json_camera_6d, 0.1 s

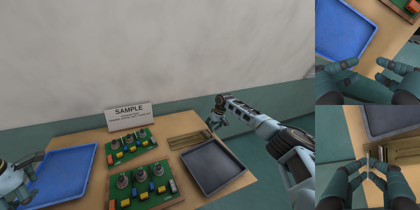R 363 151 698, 0 81 58, -99 8 -12, 0, tips 19 -6 130, 19 8 131, -19 7 131, -19 -6 131. L -401 274 329, 0 81 59, 71 41 -57, 30, tips 19 23 109, 19 -23 109, -19 -23 109, -19 23 109. Base. Camera 590, 0 -81 -58
{"right": {"position": [0.363, 0.151, 0.698], "rotation": [0.147, 0.576, -0.804, -0.989, 0.084, -0.120], "gripper": 0.000, "thumb": [0.019, -0.006, 0.130], "index": [0.019, 0.008, 0.131], "middle": [-0.019, 0.007, 0.131], "ring": [-0.019, -0.006, 0.131]}, "left": {"position": [-0.401, 0.274, 0.329], "rotation": [0.704, -0.416, 0.575, 0.710, 0.414, -0.570], "gripper": 0.030, "thumb": [0.019, 0.023, 0.109], "index": [0.019, -0.023, 0.109], "middle": [-0.019, -0.023, 0.109], "ring": [-0.019, 0.023, 0.109]}, "base": [0.000, 0.000, 0.000]}

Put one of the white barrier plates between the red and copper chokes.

{"right": {"position": [0.358, 0.122, 0.674], "rotation": [0.146, 0.576, -0.805, -0.989, 0.083, -0.120], "gripper": 0.000, "thumb": [0.019, 0.012, 0.119], "index": [0.019, -0.022, 0.112], "middle": [-0.019, -0.021, 0.112], "ring": [-0.019, 0.022, 0.112]}, "left": {"position": [-0.401, 0.274, 0.329], "rotation": [0.704, -0.417, 0.575, 0.710, 0.414, -0.570], "gripper": 0.030, "thumb": [0.019, 0.023, 0.109], "index": [0.019, -0.023, 0.109], "middle": [-0.019, -0.023, 0.109], "ring": [-0.019, 0.023, 0.108]}, "base": [0.000, 0.000, 0.000]}
